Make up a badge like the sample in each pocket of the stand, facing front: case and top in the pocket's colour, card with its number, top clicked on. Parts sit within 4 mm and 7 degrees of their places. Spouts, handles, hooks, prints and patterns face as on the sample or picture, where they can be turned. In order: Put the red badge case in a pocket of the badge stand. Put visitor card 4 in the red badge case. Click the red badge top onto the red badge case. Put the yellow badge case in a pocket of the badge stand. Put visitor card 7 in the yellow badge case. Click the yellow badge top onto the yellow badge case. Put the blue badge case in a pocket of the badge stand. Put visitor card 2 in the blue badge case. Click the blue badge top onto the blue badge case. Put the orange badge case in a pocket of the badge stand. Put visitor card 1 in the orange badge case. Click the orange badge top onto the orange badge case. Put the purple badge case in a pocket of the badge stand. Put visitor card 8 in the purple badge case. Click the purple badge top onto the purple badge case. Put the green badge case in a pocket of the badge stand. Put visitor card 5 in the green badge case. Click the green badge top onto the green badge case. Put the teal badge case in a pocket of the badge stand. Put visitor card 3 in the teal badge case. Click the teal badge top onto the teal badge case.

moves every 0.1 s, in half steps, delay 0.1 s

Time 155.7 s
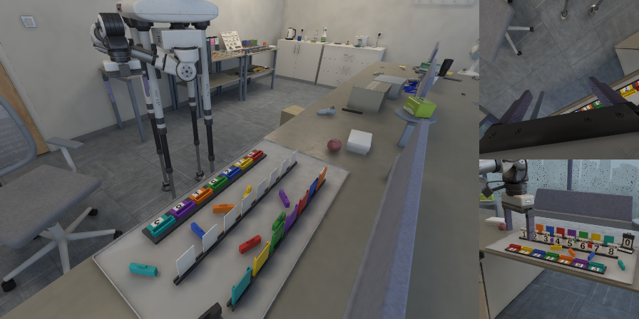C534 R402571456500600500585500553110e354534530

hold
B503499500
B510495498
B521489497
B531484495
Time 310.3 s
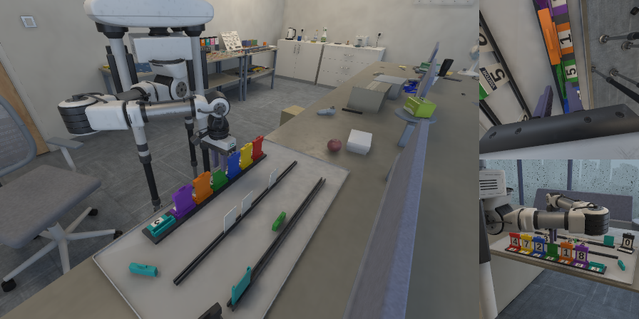C534 R489616408501600499420501560026e400562392

R556482427
R560490422500502500500
R560496422
R557502423e557498485
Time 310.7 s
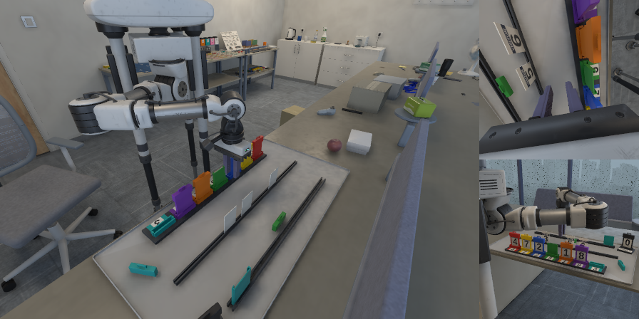C534 R501612392500600500421500561026e411561388

R551510432e552498488
R542516444
R524520467
R510520486
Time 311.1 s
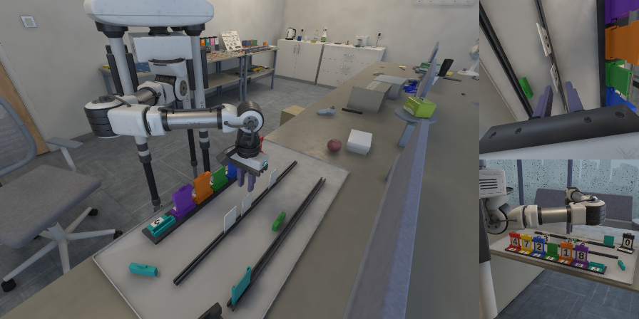C534 R510615380500600500421500561026e420562385

R501512496
R500504500
hold
hold
hold
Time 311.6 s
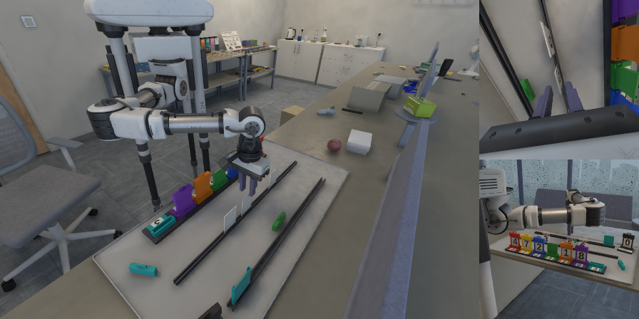C534 R511617380501600500421501561026e420562385

R500512500
R500522500
R500526500
R500524502500500502474
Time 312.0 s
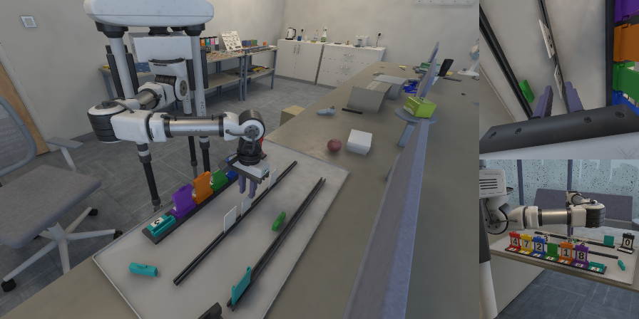C534 R511620380501600500421501561026e420565385

R500516502
R500508500
hold
hold
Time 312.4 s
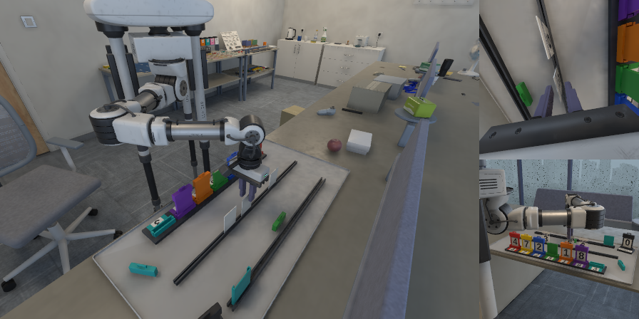C534 R511623380500600500421500561009e420566385

hold
hold
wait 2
R500490500
R500474500
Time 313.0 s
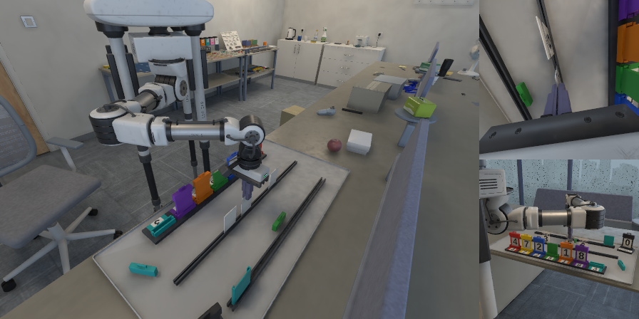C534 R511623380500600500421500561001e420565385

R497456503e498472501
R491440510e489462504
R477430529e476464507
R461430550e465468510
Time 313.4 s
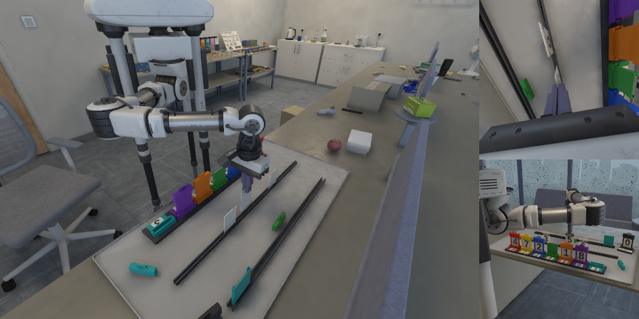C534 R509612382500600499421500561001e418559386

R452436565502500500500e454468514
R446446573e449472517
R442458579e446478518
R440468580e446482520
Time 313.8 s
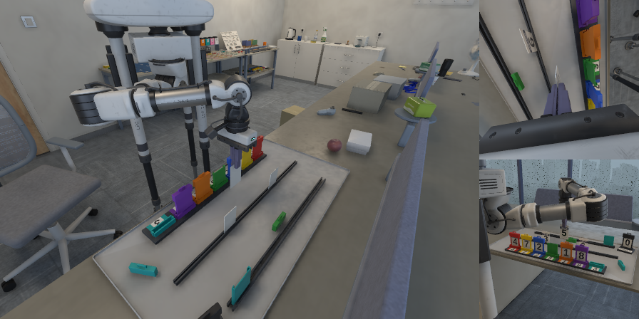C534 R498599396500600500421500561001e407552390

R444480573
R452492563502500500500
R470508540
R488520518
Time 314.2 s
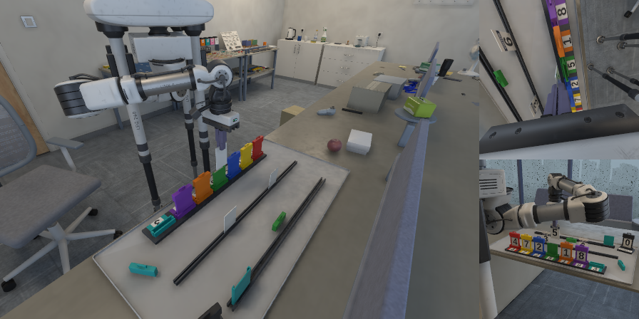C534 R487596410500600499421500561001e399552393

hold
R500506500
hold
hold
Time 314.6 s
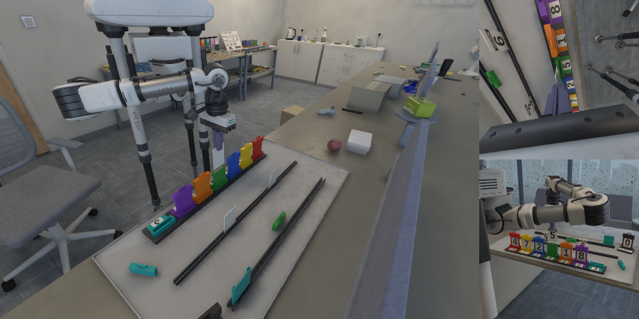C534 R486598411500600500421500561001e398553393

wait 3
R500504500
R500508500
R500510500498498500500
R498510500
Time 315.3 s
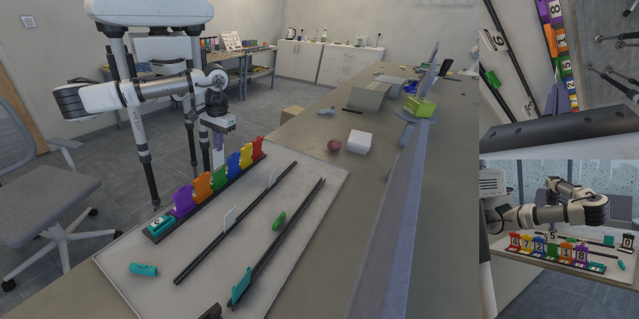C534 R486599411500600500421500561001e398554393

R498512500
R500518500e494502501
R501532502
R500544502
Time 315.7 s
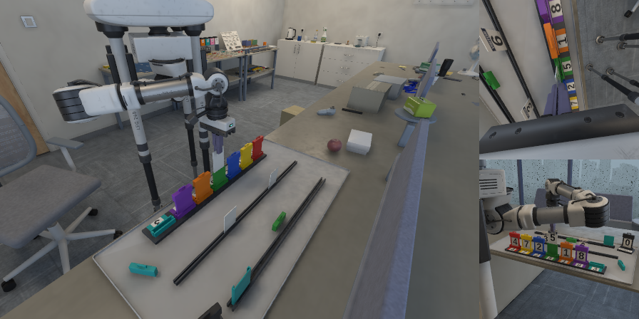C534 R486603411500600499420501560001e398555393

R500556500
R500560500
R500554500
R500542500
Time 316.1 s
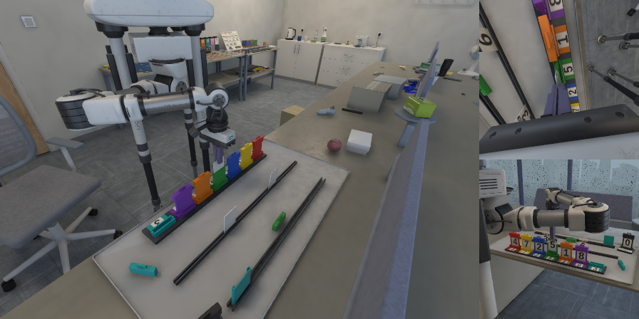C534 R486615412500600500420500560001e398562392

R500522500
R500506500
hold
hold
R500500500500500500519
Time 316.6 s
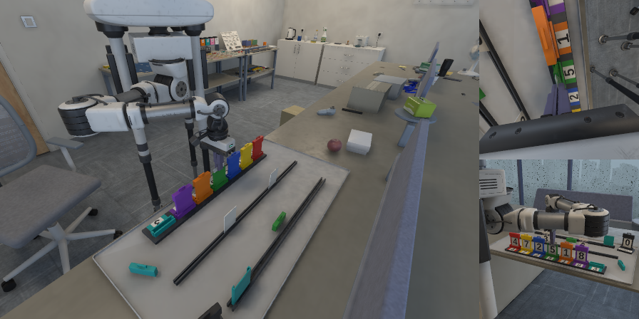C534 R486619411500600499420501560001e397564392

hold
hold
hold
hold
hold
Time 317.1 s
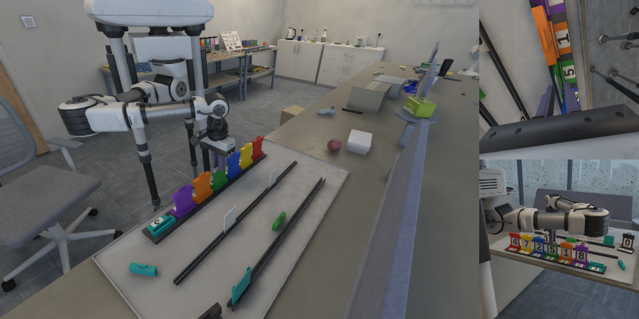C534 R486619411500600499420501560020e397564392

R500494500
R500484500e496484501
R508478494
R523474481
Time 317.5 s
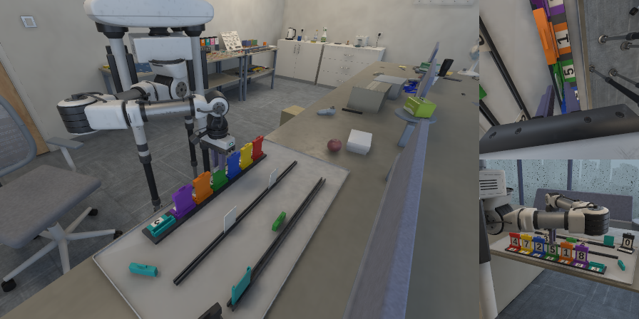C534 R487616411500600499420501560020e398561392

R544480463
R562492447
R574502439500498500500e567498477
R577508436e569498479
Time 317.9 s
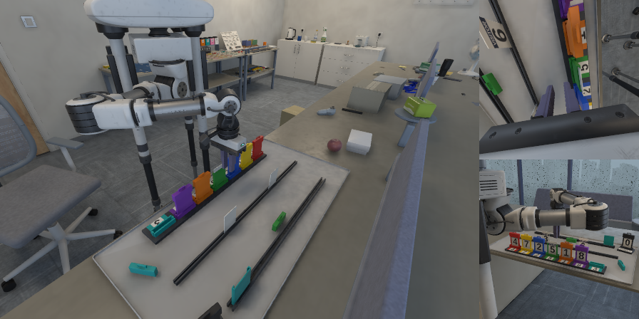C534 R499614401500600500420500560020e409560388

R577512434e572504482
R577516436500498500500e575510485
R577518436e573510488
R577520436e572508492
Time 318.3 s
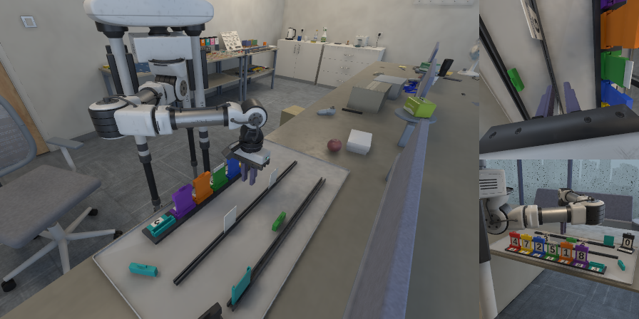C534 R516617387500600501419499559020e426562385

R577524436e575512495
R575528436498498500500e574512499
R567536442
R554542453
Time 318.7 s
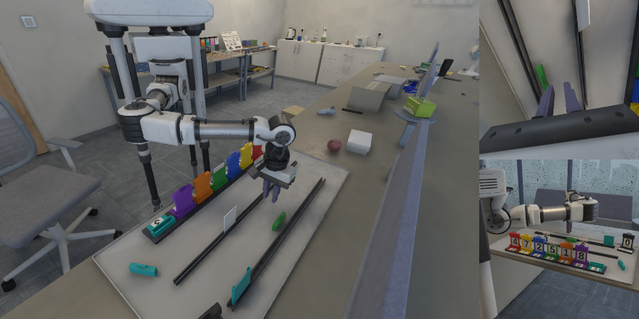C534 R532622374500600501419499558020e442565384

R536540469
R516534485
R505522497
hold
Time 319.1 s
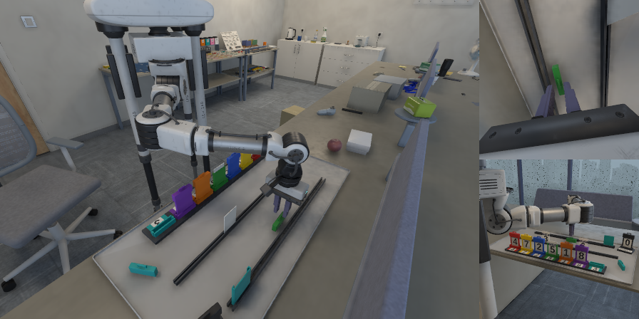C534 R537630370500600501419500558020e448569385

R500502500
hold
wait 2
R500508500
R500518500
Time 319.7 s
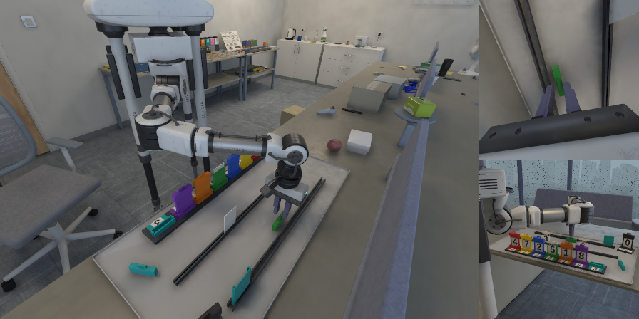C534 R537630370500600500419500558020e448569385

R500528500
R498534500
R498530500e502510500
R500522500500500500480e502504500
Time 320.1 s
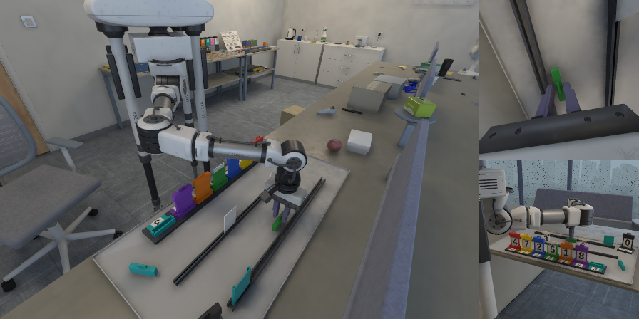C534 R537636369500600500419500558020e448572385

R502512500
R500508500
hold
hold
